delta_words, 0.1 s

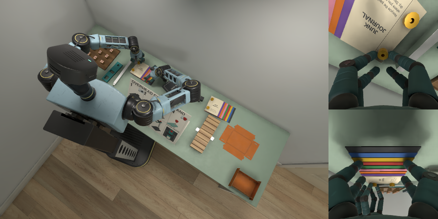R -125 1219 648, -48 82 31, -54 0 -84, 76, tips 19 -46 131, 19 46 131, -19 46 131, -19 -46 131. L -217 1213 768, 0 100 8, -100 0 -3, 19, tips 19 16 131, 19 -18 131, -19 -15 131, -19 14 131. Base. Camera 2009, -2 95 30, 100 2 0

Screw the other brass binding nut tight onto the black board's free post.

R down 6 tipaway 0 close 15t501501500i500496501m500501500r500500500 L right 9 down 2 near 1 cw 28 close 18t500492496i500516493m500512494r500488494 B500500500
